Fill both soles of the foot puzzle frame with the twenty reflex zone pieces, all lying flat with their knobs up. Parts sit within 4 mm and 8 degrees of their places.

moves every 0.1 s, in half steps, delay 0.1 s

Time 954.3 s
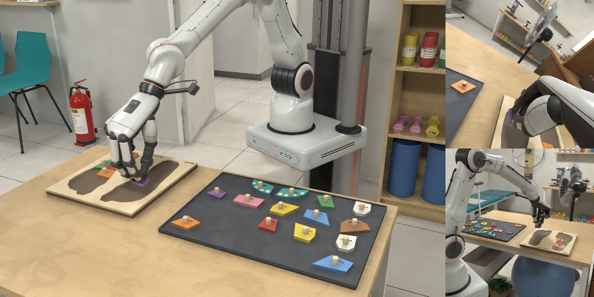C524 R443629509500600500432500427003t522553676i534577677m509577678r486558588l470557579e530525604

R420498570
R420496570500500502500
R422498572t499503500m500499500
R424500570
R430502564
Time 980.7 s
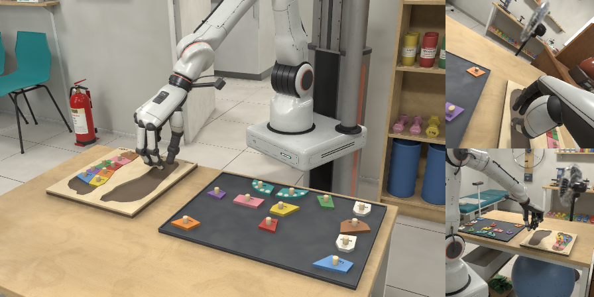C524 R462629524497600501426499432016t521548677i534585678m509585678r486557593l469556584e546518618

R606500480500492496500
R604500480500494496500
R606500480500494496500
R604500482500492496500
R604500482498492496500
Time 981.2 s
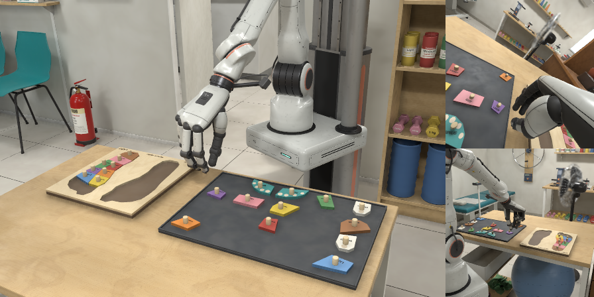C524 R490629519498600501431499428016t521548677i534585678m509585678r486557593l469556584e554516626

R598502482498492496500
R592504484500492496500
R578508486500492496500
R562514490
R544518492
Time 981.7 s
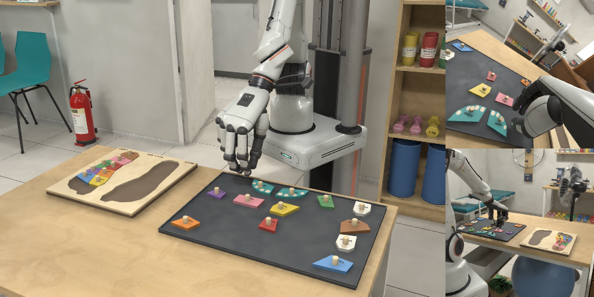C524 R516630514498600500436499423016t521548677i534585678m509585678r486557593l469556584e557516631

R524520496500498498500
R510516500
hold
hold
hold
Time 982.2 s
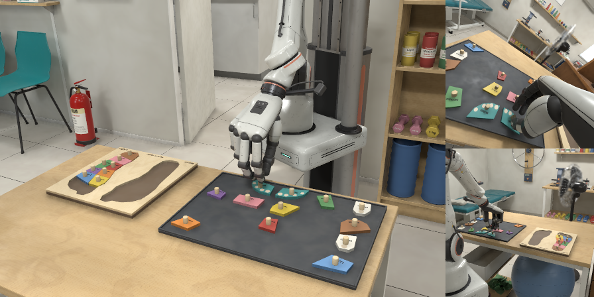C524 R522634513499600500437499422016t521548677i534585678m509585678r486557593l469556584e557516629

hold
hold
R498500502
hold
R498500502
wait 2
R500512502
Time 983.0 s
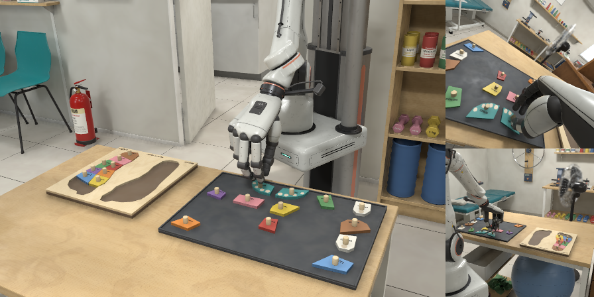C524 R522634513499600500437499422016t521548677i534585678m509585678r486557593l469556584e557516628

R500524502t500504500i500497500m500496500
R500526502t500506500i500494500m500494500
R500516500t500506500m500494500
R500508502t500506500i500494500m500494500
Rt500505500i500494500m500494500
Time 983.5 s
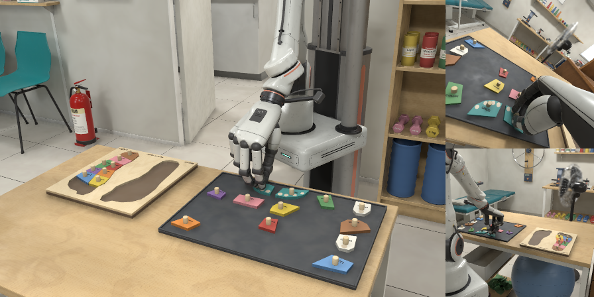C524 R522640513499600500437500422005t521554677i534579678m509580678r486557593l469556584e556516625

Rt500502499i499498499m500498499
R498498502t500504498i499499499m499498498r499500499l501500499
R498488502r499501497l501500497
R496474502t500503499r500500496l501500496
R484462502i499498499r500501496
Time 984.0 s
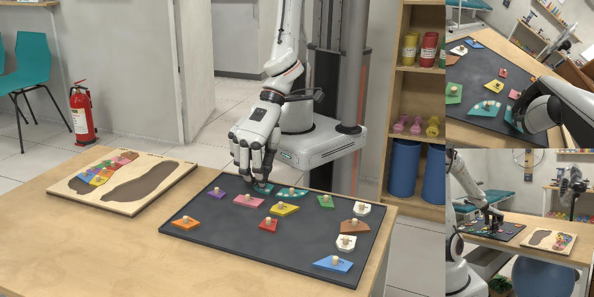C524 R522638513499600500437499422001t521555677i534578678m509578678r486557591l470556582e556516626

R466456504
R438462506
R416474510500502500500
R398486512
R392494512500502500500
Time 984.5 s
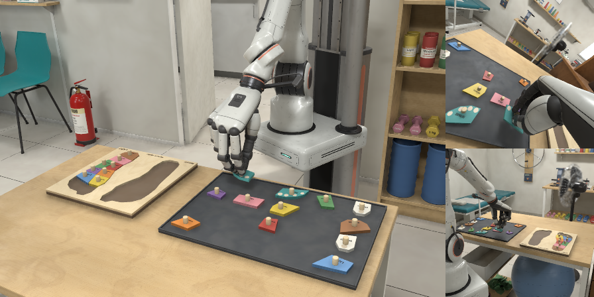C524 R506629514500600500437500423002t521555677i533578678m509577678r486558588l470556580e556516629

R390500512
R390500512500504502500
R390498514
R390498514
R390498512500502504500r500500499l500501499
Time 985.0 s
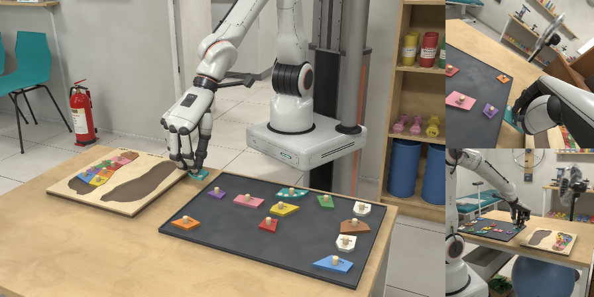C524 R477629517501600500435501424002t521555677i533578678m509577678r486558588l470556580e550517620

R392500512
R392498514
R390498514498502502500
R390498512498504502500
R392500512
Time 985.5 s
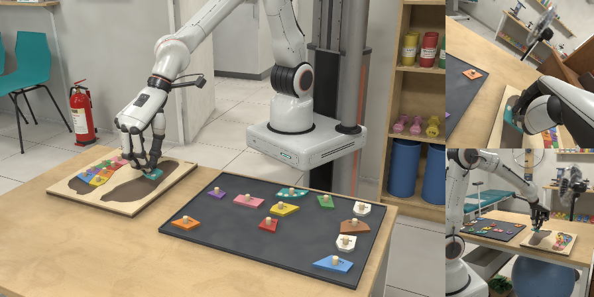C524 R447629520501600500434501425002t521555677i533578678m509577678r486558588l470557579e536521612

R392500512500502504500
R394498512500502504500
R394498512
R396498512498502502500
R404502510498504502500
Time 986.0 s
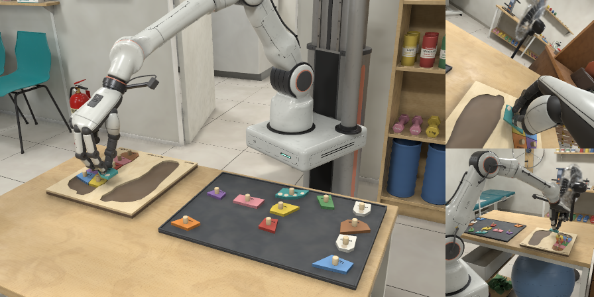C524 R417629523501600500433501426002t521555677i533578678m509577678r486558588l470557579e518529605

R416508508
R436516506
R454524506
R472524504
R488522500
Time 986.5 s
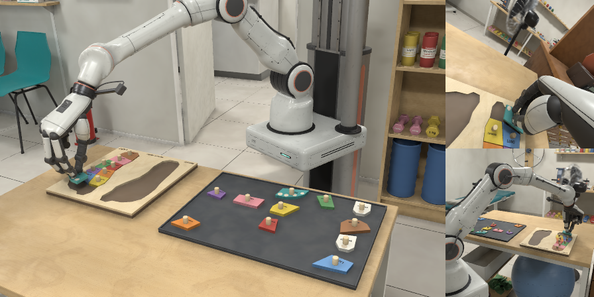C524 R398634525501600500432501426002t521555677i533578678m509577678r486558588l470557579e504540601

hold
R502502500
hold
hold
hold
hold
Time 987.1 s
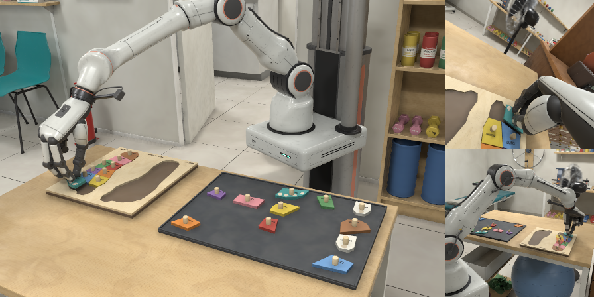C524 R397636525500600500432500427002t521555677i533578678m509577678r486558588l470557579e502542601

R504498500
hold
hold
hold
R500500502502496498500
R500502502504492496500
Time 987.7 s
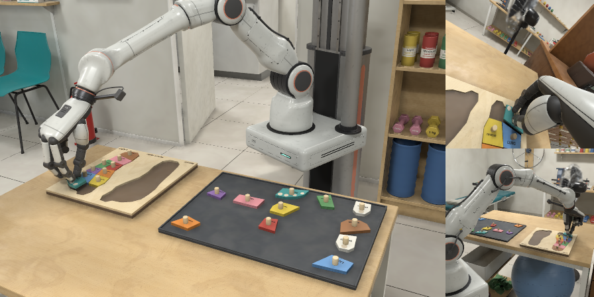C524 R397636524500600500432500427002t521555677i533578678m509577678r486558588l470557579e503541601

R500506502
R502510502
R500508504
R500506504500502500500
hold
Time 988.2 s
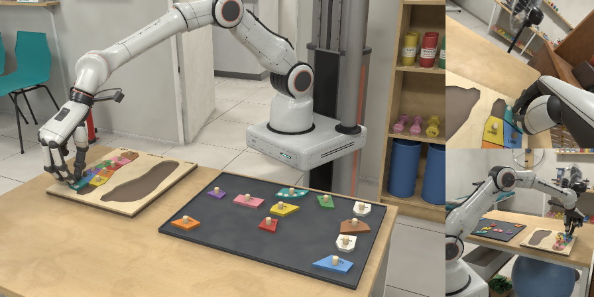C524 R397638525502600502435502424002t521555677i533578678m509577678r486558588l470557579e501543600

R502500502
hold
hold
Rt499502500m500499500
Rt500501500i500499500m500499500
Rt500499500i500501500m500501500
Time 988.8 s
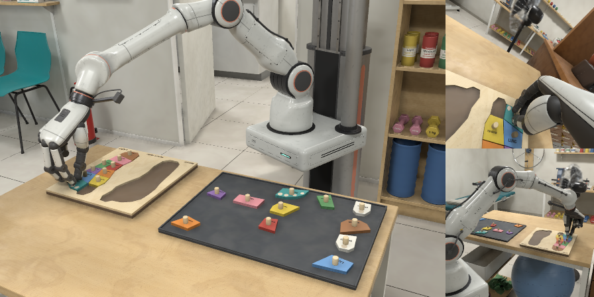C524 R397639525502600502434502425002t521555677i533578678m509577678r486558588l470557579e501543600

Ri500502500
Rt500498500i500502500m500502500
Rt500498500i500503500m500503500
Rt500496500i500504500m500504500
Ri500503500m500504500r500500501l500500501
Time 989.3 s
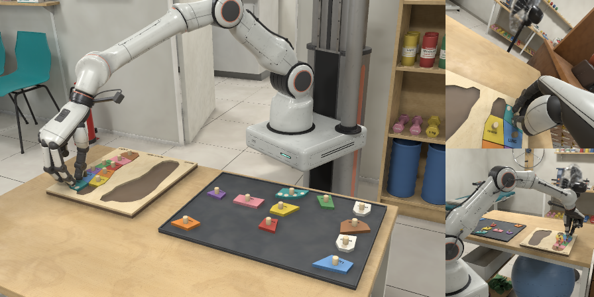C524 R397639525502600502434502425006t521552677i534580678m509580678r486558588l470557579e501543600

Rr500500503l500500502
Rl501498504
R500496502r500500503
R500486502r500500503l500500502
R504476500t500498500i500502500m500501500l500500502
